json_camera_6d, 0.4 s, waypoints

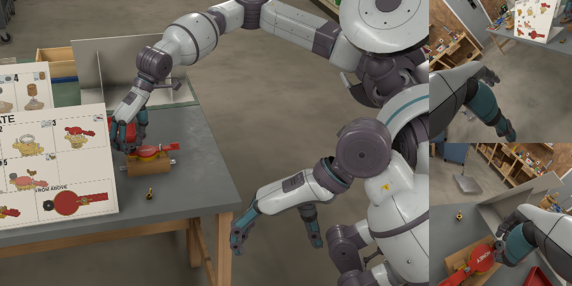R -249 3 1512, -3 85 52, -69 36 -62, 33, tips 21 31 153, 34 84 154, 9 85 155. L 117 179 928, -1 83 55, 100 0 1, 119, tips 21 14 152, 30 -130 154, 6 -130 154. Base. Camera 925, 0 -83 -55
{"right": {"position": [-0.249, 0.003, 1.512], "rotation": [0.719, 0.385, -0.579, -0.695, 0.356, -0.625], "gripper": 0.033, "thumb": [0.021, 0.031, 0.153], "index": [0.034, 0.084, 0.154], "middle": [0.009, 0.085, 0.155]}, "left": {"position": [0.117, 0.179, 0.928], "rotation": [-0.010, -0.550, 0.835, 1.000, -0.001, 0.011], "gripper": 0.119, "thumb": [0.021, 0.014, 0.152], "index": [0.030, -0.130, 0.154], "middle": [0.006, -0.130, 0.154]}, "base": [0.000, 0.000, 0.000]}

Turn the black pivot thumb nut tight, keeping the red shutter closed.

{"right": {"position": [-0.249, 0.002, 1.512], "rotation": [0.978, 0.116, -0.171, -0.206, 0.502, -0.840], "gripper": 0.033, "thumb": [0.021, 0.031, 0.153], "index": [0.034, 0.084, 0.154], "middle": [0.009, 0.085, 0.155]}, "left": {"position": [0.117, 0.179, 0.928], "rotation": [-0.010, -0.550, 0.835, 1.000, -0.001, 0.011], "gripper": 0.119, "thumb": [0.021, 0.014, 0.152], "index": [0.030, -0.130, 0.154], "middle": [0.006, -0.130, 0.154]}, "base": [0.000, 0.000, 0.000]}
